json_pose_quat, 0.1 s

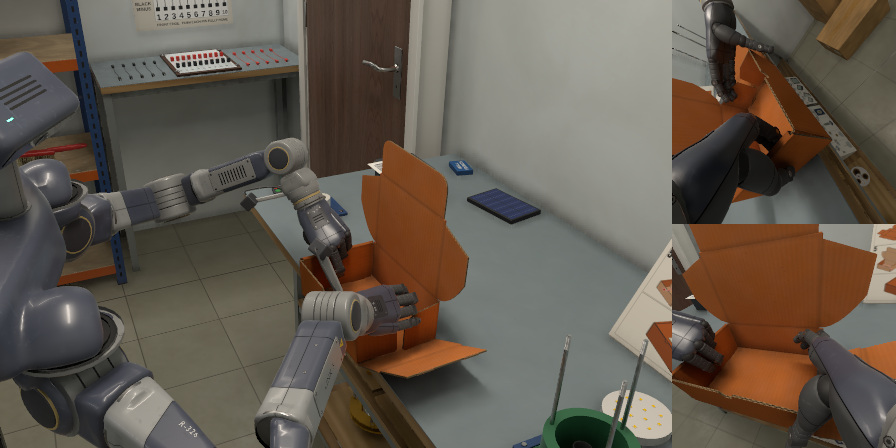R 525 -68 69, 3 71 -71, 100 1 5, 96, tips -19 -10 115, 21 130 107, 4 130 108, -12 129 106, -32 124 83. L 551 116 40, 30 9 -95, -1 100 9, 5, tips 14 -36 124, 23 -57 124, 5 -56 123, -10 -43 54, -22 -42 51. Base. Camera 117 -898 727, 36 81 -47, 91 -40 0
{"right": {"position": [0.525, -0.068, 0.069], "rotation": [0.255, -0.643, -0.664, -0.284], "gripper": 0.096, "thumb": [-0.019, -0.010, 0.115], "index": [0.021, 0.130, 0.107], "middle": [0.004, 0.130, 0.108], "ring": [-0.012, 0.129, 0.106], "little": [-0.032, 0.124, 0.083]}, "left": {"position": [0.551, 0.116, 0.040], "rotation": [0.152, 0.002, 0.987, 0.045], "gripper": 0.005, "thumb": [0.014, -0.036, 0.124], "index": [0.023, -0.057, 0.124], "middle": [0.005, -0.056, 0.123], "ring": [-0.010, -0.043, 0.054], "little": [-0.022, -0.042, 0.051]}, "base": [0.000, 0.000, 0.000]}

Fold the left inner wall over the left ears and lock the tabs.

{"right": {"position": [0.526, -0.068, 0.068], "rotation": [0.260, -0.645, -0.661, -0.283], "thumb": [-0.019, -0.012, 0.114], "index": [0.021, 0.131, 0.106], "ring": [-0.013, 0.129, 0.104], "little": [-0.032, 0.124, 0.085]}, "left": {"position": [0.551, 0.117, 0.041], "rotation": [0.141, -0.002, 0.989, 0.038], "gripper": 0.008, "thumb": [0.014, -0.034, 0.124], "index": [0.023, -0.059, 0.124], "middle": [0.005, -0.058, 0.123], "ring": [-0.010, -0.043, 0.053]}}
